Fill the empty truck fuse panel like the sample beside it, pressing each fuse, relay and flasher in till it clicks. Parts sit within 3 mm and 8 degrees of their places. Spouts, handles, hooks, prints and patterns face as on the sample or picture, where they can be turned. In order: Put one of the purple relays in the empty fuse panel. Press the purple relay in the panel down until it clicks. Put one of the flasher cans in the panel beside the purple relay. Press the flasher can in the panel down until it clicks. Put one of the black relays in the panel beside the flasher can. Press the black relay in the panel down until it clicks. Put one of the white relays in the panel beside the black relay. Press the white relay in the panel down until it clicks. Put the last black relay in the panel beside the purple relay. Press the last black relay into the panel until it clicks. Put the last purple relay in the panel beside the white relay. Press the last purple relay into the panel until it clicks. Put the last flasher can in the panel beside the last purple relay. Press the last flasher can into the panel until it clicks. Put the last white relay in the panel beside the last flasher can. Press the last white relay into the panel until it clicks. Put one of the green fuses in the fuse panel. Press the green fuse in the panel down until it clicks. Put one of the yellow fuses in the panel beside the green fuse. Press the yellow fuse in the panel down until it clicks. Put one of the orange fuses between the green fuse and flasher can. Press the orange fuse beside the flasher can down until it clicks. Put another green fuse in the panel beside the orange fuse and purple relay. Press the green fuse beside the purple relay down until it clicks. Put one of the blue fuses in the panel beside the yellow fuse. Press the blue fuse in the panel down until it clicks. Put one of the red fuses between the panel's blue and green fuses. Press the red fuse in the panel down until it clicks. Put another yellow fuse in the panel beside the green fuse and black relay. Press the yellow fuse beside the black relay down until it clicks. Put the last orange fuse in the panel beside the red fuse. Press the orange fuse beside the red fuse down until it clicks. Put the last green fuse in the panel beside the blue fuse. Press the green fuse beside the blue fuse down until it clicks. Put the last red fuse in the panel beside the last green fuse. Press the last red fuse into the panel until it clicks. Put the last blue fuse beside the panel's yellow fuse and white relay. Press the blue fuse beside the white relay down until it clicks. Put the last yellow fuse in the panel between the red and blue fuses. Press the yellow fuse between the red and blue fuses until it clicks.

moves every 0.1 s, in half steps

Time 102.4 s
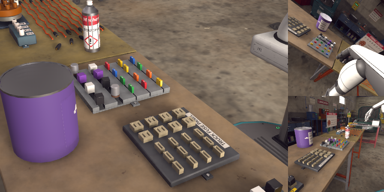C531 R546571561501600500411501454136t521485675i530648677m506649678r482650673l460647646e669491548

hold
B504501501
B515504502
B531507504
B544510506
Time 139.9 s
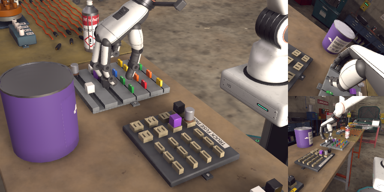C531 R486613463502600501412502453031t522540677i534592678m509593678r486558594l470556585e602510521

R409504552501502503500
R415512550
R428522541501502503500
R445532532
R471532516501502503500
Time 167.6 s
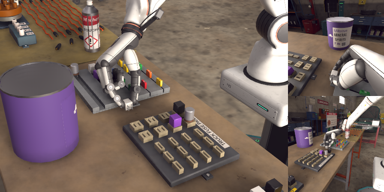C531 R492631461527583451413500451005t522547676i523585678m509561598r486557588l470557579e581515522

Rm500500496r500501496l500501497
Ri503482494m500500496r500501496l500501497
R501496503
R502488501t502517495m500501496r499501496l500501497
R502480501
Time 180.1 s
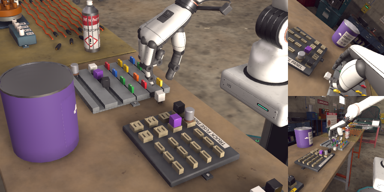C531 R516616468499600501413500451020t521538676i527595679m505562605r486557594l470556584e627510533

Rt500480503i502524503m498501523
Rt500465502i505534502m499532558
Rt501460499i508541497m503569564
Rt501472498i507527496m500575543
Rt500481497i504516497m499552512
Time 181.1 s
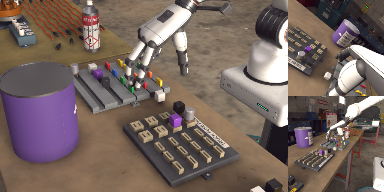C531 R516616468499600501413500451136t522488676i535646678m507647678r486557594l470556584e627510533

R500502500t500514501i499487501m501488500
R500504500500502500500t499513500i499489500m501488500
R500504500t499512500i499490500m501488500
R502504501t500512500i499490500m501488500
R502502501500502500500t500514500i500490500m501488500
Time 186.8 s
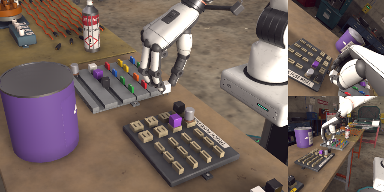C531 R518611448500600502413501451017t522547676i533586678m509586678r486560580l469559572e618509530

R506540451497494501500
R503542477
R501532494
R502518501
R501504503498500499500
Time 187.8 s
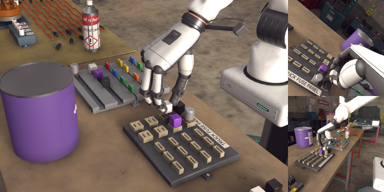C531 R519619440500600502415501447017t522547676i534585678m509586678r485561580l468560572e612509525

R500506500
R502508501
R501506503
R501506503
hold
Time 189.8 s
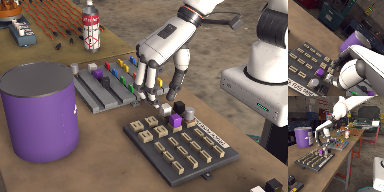C531 R515615439500600502414501450025t521543677i534590678m509589678r486560583l468557577e611509524

R481504492r501495506l501498507
R495512497r500497506l501500504
R501524503r499498505
R500532504l501500502
R501540507t499500500r500500503
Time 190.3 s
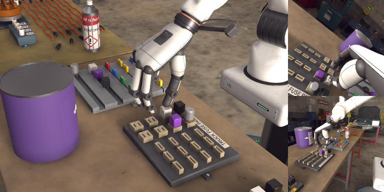C531 R513619438500600501413500451026t521542677i534590678m509590678r486556591l469557582e608509521

R500550509
R500550509500500500500r500501502l500499501
Rl500499501
hold
Rl501500501
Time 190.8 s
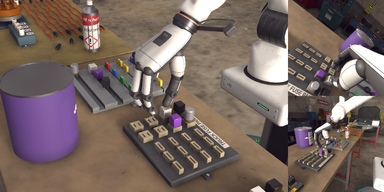C531 R514619438502600500413502450024t519544675i534590678m509590678r486557593l469556584e607509520

R497544510t502500502
R496522507t503500502
R497498505t503496502i500503499m500503499
R493482510t503495502i500503500m500503500
R484468521499502506500t502495501
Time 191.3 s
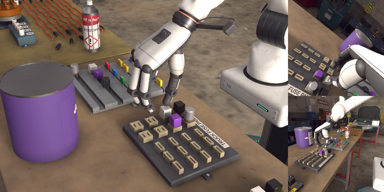C531 R512617439501600501413501451031t522540678i534592678m509592678r486557594l470556584e608510521

R464466547498506504500t500499499
R445474570499508502500t499500499
R433488584500510500500t499501499
R429494587500512500500
R431498588501514498500
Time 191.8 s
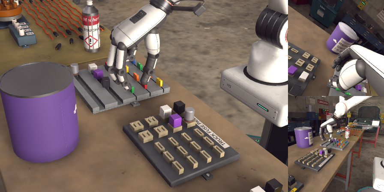C531 R496613458501600500409501459031t522541677i534593678m509592678r486557594l470556584e609509523

R431500588503514499500
R432504586502514501500
R432508586502512501500
R439520577504510502500
R453530559504508502500
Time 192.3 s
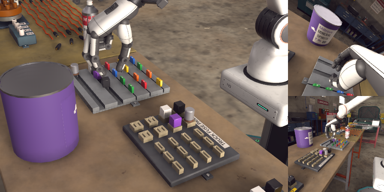C531 R480615479502600501405502468031t522541677i534593678m509592678r486557594l470556584e600510522

R472534535
R487530516501502503500
R498518504
R502506501
R503500499
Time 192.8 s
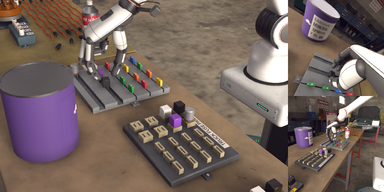C531 R476621484501600501404502470031t522541677i534593678m509592678r486557594l470556584e596511522

hold
hold
hold
R502504501500502500500
R502512501500504500500
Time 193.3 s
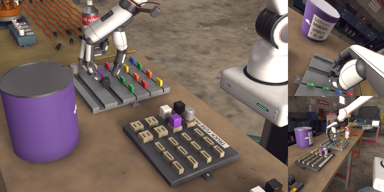C531 R476622483501600501404502472031t522541677i534593678m509592678r486557594l470556584e596511522

R502516501500504500500
R502516501t500503500i500496500m500497500
R502512501t500505500i500494500m500494500
R502506501i500493500
Rt499504500i500494500m500494500
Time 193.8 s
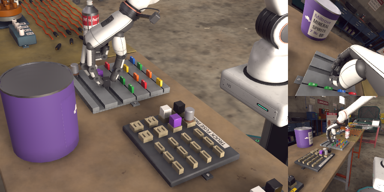C531 R476625483501600501404502473021t522545677i534587679m509587678r486557594l470556584e594511521

Rt499504500i500498500m500499500
R501500503t501509498i499494498m499495498r500500499l500500499
Rt502518494i498490496m499491495r500500496l500500496
Rt502519493i498489496m499490495l501500496
Rt501516494i498490496m500491496r500500496l501501496
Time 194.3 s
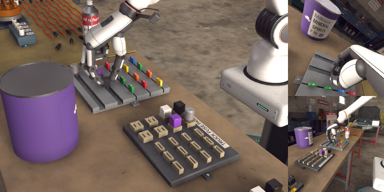C531 R476626483501600501404502473017t522547676i534585678m509586677r486557590l470556581e594512521

R502498501t501517495r500500496l501501496
R502496501t502519494i498489496r500500496
R502480501t502522493i498488496m499490496r500501496l500501497
R504460497r500501496l500501497
R514440482500498500500r499501496l500501497
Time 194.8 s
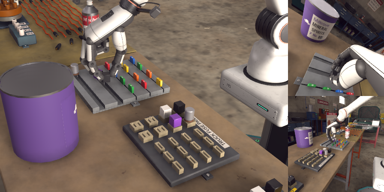C531 R477620483501600501404502473017t522547676i533585678m509585677r486558583l470558575e596511521

R529432463500496500500r499501497l500501497
R543442439500492500500
R555466421500488500500r500502498l500501498
R559486414500488500500
R560494412498488499500
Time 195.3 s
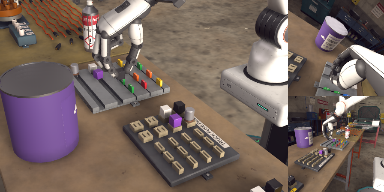C531 R489610464500600502406501465017t522547676i533585678m509585677r486559580l469559572e605510522

R561498410499486497500r499502499
R563502411499484497500
R560502412498486499500
R560502412498488499500
R560504412498488499500
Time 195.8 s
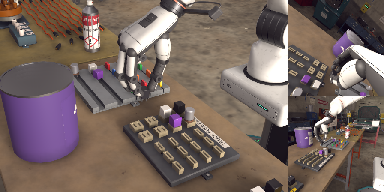C531 R506610440500600503412501453017t522547676i533585678m509585677r485561579l469559572e607509521

R558510415498488499500
R551524430496490498500
R536536449496494498500
R518538475
R505534494
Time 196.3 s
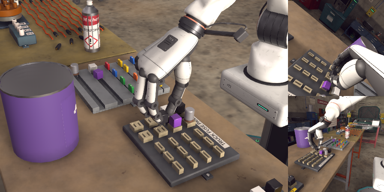C531 R515618425500600502415501448017t522547676i533585678m509585677r485561579l469559572e605510516

R501518503
hold
hold
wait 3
R500498504
hold
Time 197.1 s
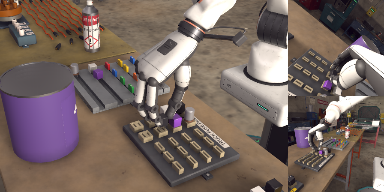C531 R515619426500600501415501448017t522547676i533585678m509585677r485561579l469559572e604510516

hold
hold
R498500499
R496502498501500498500
R498504499
R499506502
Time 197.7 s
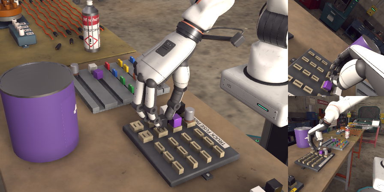C531 R515620425501600502415502448017t522547676i533585678m509585677r485561579l469559572e603510515

R501506503
R501506503
hold
hold
hold
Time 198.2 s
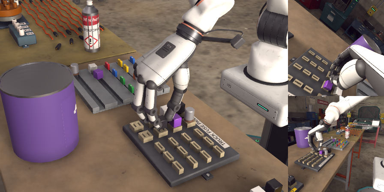C531 R515621425501600502415502448017t522547676i533585678m509585677r485561579l469559572e603510515

R499508502
R499512502t501517495i499491497m500493497
Rt500506498i500497499m500498499
Rt500499500i500501500m500501500
R501504503t500498500i499501500m500501500
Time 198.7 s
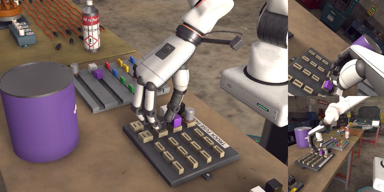C531 R515622425501600502415502448019t522546676i534587678m509587678r485561579l469559572e603511514

R503502504t500498500i499502500m500501500
R503498504m500501500
R503496504t500497501
R501484503
R501472503t500496501
